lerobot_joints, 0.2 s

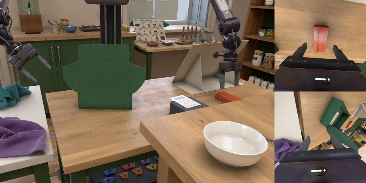R joints 59 58 -89 76 -44 33 76, 491 -237 169, 5 70 -71, -56 61 56, 70. L joints 62 78 -114 66 -31 9 115, 359 635 90, 15 8 -99, -47 88 0, 91. Torso joints 900. Base. Camera 1432 162 484, -92 1 -38, 0 100 3
{"right_j1.pos": 58.9, "right_j2.pos": 58.2, "right_j3.pos": -89.5, "right_j4.pos": 76.0, "right_j5.pos": -44.1, "right_j6.pos": 32.9, "right_j7.pos": 76.2, "right_grip.pos": 64, "left_j1.pos": 62.3, "left_j2.pos": 78.3, "left_j3.pos": -113.9, "left_j4.pos": 66.1, "left_j5.pos": -30.6, "left_j6.pos": 9.1, "left_j7.pos": 115.2, "left_grip.pos": 83, "t1.pos": 900.1, "forward.pos": 0.0, "left.pos": 0.0, "turn_left.pos": 0.0}

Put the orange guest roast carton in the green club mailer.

{"right_j1.pos": 59.0, "right_j2.pos": 58.1, "right_j3.pos": -89.5, "right_j4.pos": 76.0, "right_j5.pos": -44.1, "right_j6.pos": 32.9, "right_j7.pos": 76.2, "right_grip.pos": 64, "left_j1.pos": 60.2, "left_j2.pos": 76.0, "left_j3.pos": -113.9, "left_j4.pos": 63.5, "left_j5.pos": -28.6, "left_j6.pos": 9.9, "left_j7.pos": 116.6, "left_grip.pos": 83, "t1.pos": 899.9, "forward.pos": 0.0, "left.pos": 0.0, "turn_left.pos": 0.0}
